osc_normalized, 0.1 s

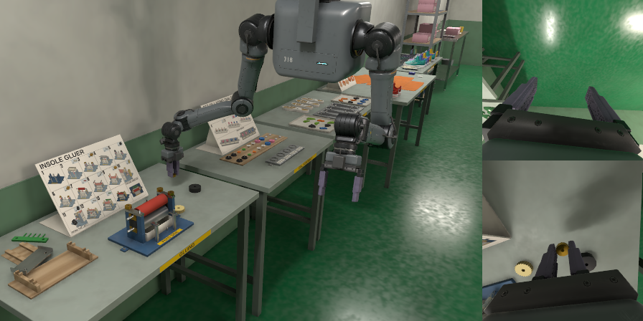R 157 -593 77, 0 0 -100, -99 15 0, 24. L 417 279 328, 34 8 -94, 2 100 9, 94. Base. Camera 1555 640 908, -79 -49 -38, -53 85 2

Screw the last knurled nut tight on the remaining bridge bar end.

[0.000, 0.000, 0.000, 0.000, 0.000, 0.000, 0.78, 0.000, 0.000, 0.000, 0.000, 0.000, 0.000, -1.00, 0.000, 0.000, 0.002]
